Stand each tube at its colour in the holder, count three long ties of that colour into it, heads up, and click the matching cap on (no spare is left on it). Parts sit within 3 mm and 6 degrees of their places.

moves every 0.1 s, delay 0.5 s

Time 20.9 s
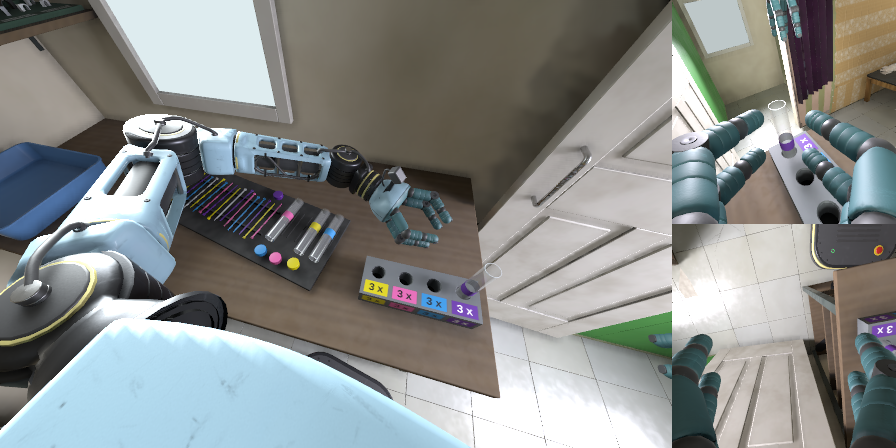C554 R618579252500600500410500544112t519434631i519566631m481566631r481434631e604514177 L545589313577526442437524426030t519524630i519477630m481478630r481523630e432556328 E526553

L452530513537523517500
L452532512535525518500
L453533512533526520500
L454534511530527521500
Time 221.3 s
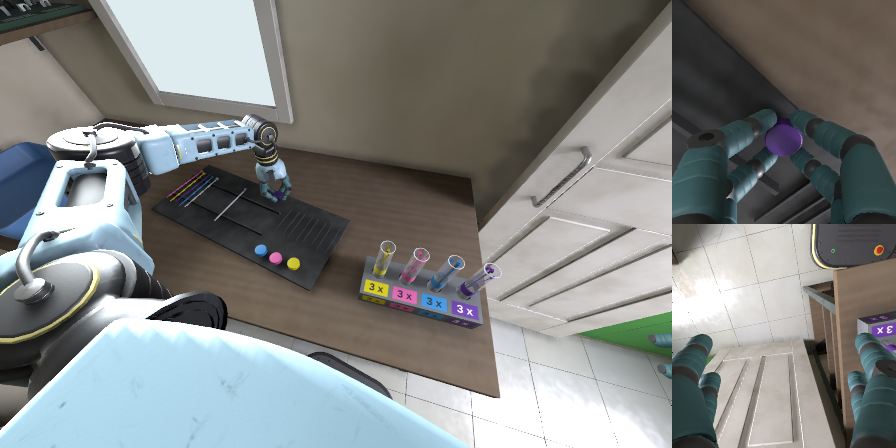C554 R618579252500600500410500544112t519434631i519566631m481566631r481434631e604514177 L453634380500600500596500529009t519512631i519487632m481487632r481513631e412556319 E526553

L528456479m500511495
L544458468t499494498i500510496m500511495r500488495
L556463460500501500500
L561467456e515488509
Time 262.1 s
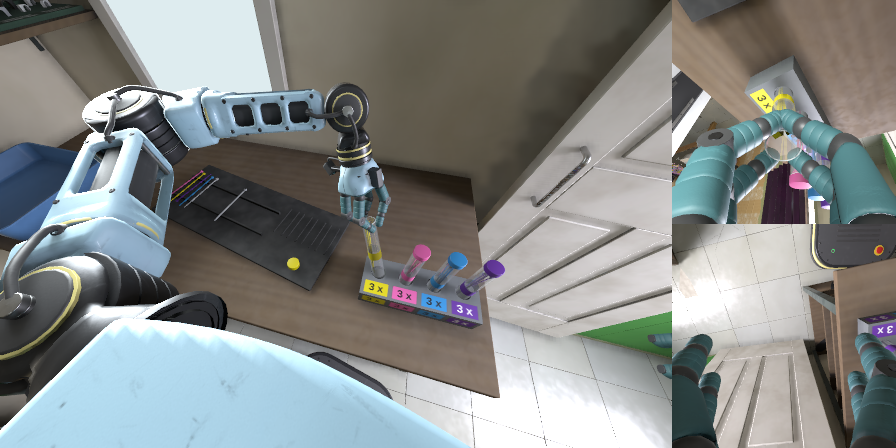C554 R618579252500600500410500544112t519434631i519566631m481566631r481434631e604514177 L518594321524592468565509575000t520501630i519495630m481489630r481511630e429546327 E526553

L499500500487449518500
L499500499487449518500
L499499499487449517500
L499499499488452516500
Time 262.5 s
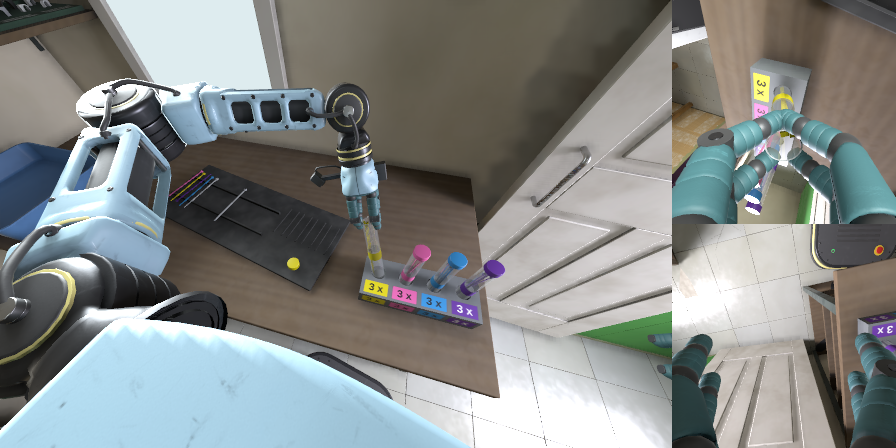C554 R618579252500600500410500544112t519434631i519566631m481566631r481434631e604514177 L518594321523592468506531595000t520501630i519495630m481489630r481511630e429544327 E526553

L499499500490462513500
L499500500493474509500
L499500499496486505500
hold
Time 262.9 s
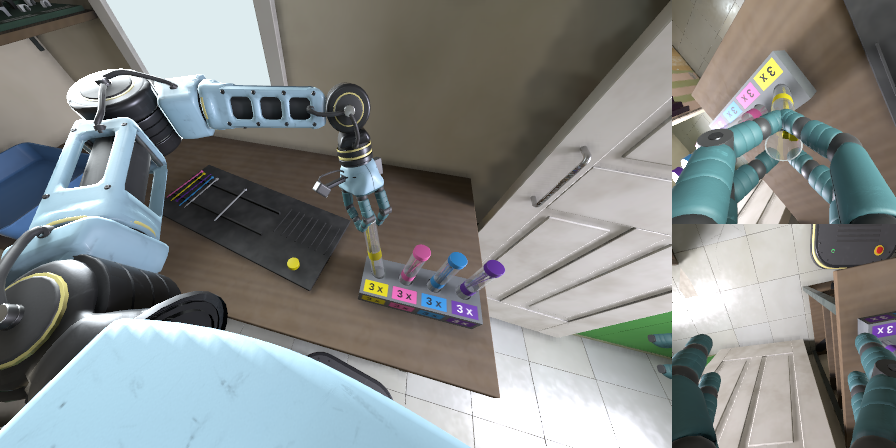C554 R618579252500600500410500544112t519434631i519566631m481566631r481434631e604514177 L518594321523592468445539574000t520501630i519495630m481489630r481511630e429541326 E526553

L499499499t499496498i500509496m500510496r500489496
Lt499497498i500506497m500507497r500492496
hold
L499500499500501499500i500506497
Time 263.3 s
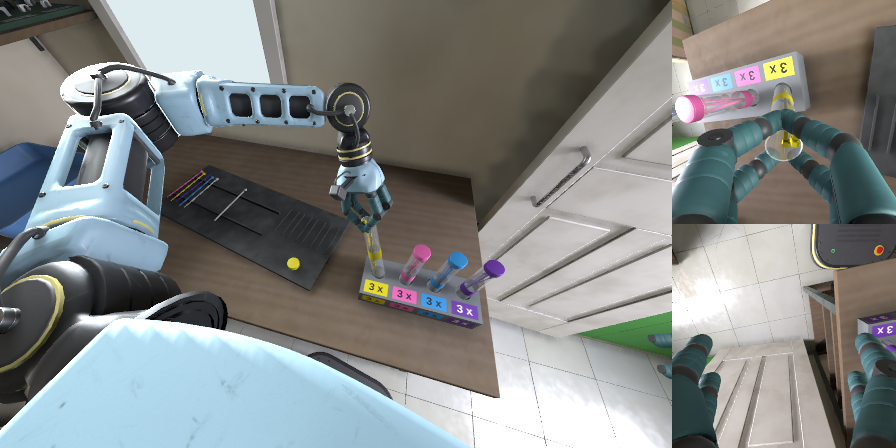C554 R618579252500600500410500544112t519434631i519566631m481566631r481434631e604514177 L518594321523592468415535539000t520501630i519495630m481489630r481511630e429539326 E526553

L499500499502505498500
L499499499504512496500
L499499499507526491500
L500499499510539487500e501503501
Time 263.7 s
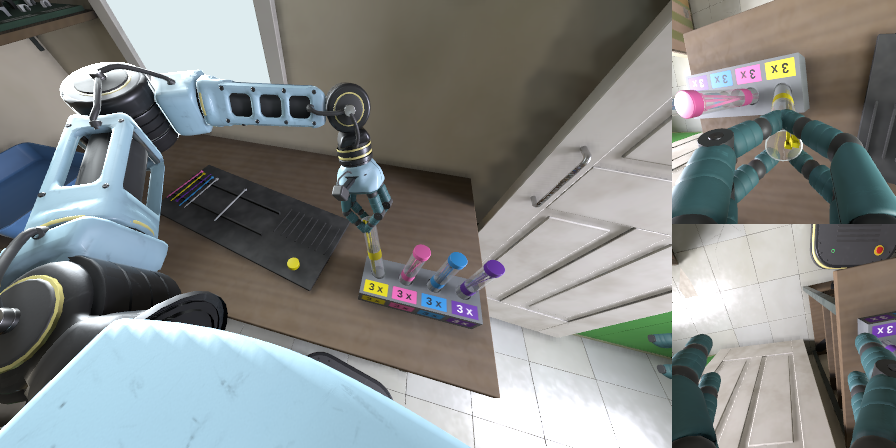C554 R618579252500600500410500544112t519434631i519566631m481566631r481434631e604514177 L518594321523592468413534536000t519502630i519495630m481489630r481511631e429539326 E526553

L499500500512548483500t499496498m500509496r500490496
L499499500514552482500t499495498i500508496m500510496r500489496
L499500499514553482500t499494497i500510495m500512495r500488495
L499500499514553482500i500511495r500487495
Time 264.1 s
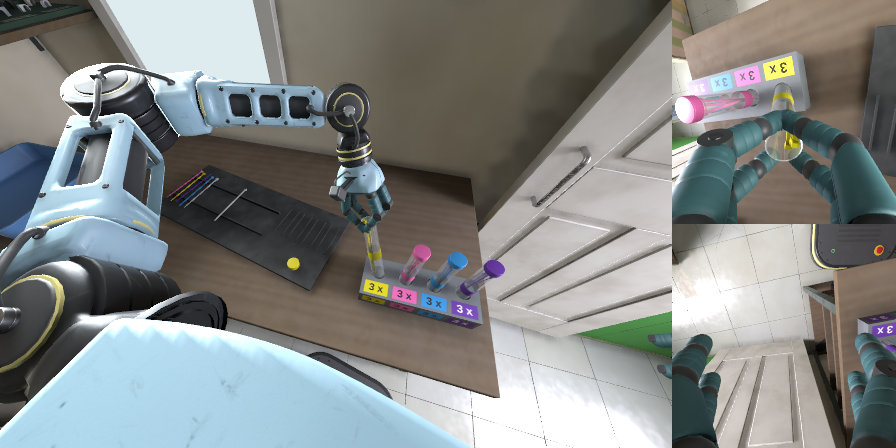C554 R618579252500600500410500544112t519434631i519566631m481566631r481434631e604514177 L518594321523592469418536544000t519502629i519495629m481488630r481511630e429540326 E526553

L499500499514553482500
L499499500514554481500
L499499499514554481500e499505500
L499500499514554482500
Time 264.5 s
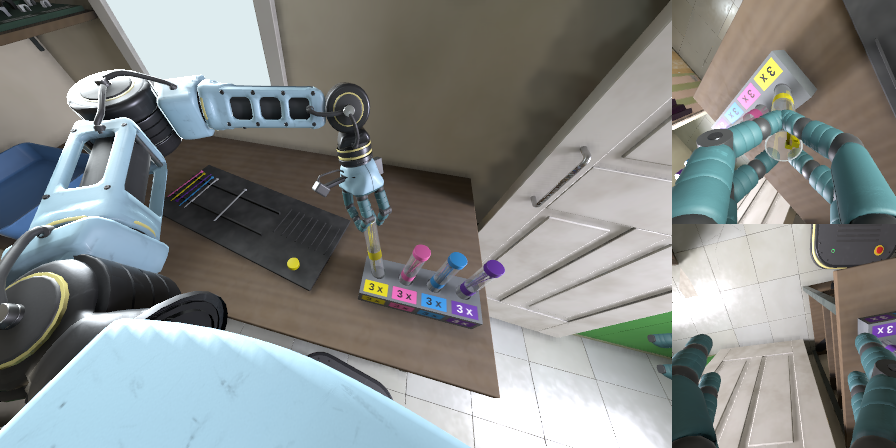C554 R618579252500600500410500544112t519434631i519566631m481566631r481434631e604514177 L518594321523592469462538584000t519502630i519495630m481489630r481511630e429541326 E526553

L499500499514553482500
L499500499514553482500
L499500500514554481500
L499499500514554481500
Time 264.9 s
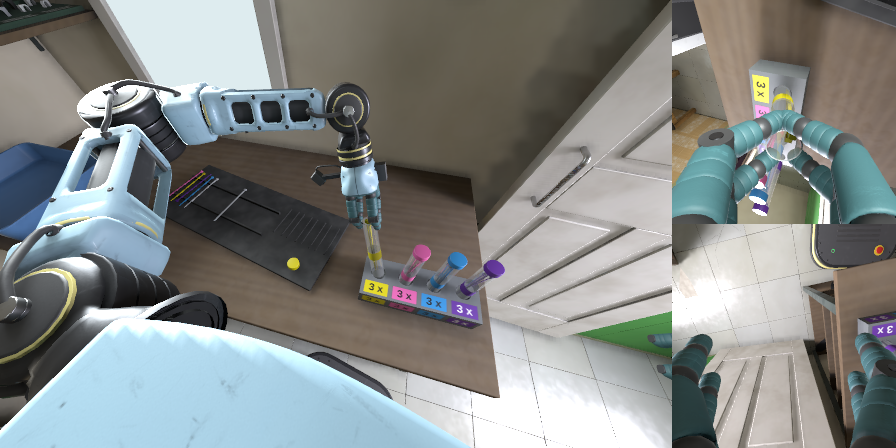C554 R618579252500600500410500544112t519434631i519566631m481566631r481434631e604514177 L518594321523592469529524593000t519502629i519495630m481489630r481511630e429545327 E526553

L499499500514553482500
L499500499513550483500e502504501
L499500499510540486500
L499500499507527491500
